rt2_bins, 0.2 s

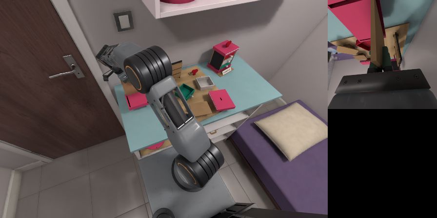R 577 99 974, 0 -42 -91, 100 1 0, 6. Base. Camera 6 141 1511, 51 -20 -83, -37 -93 0

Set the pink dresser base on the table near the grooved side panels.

0 147 127 114 128 128 128 254 128 128 128
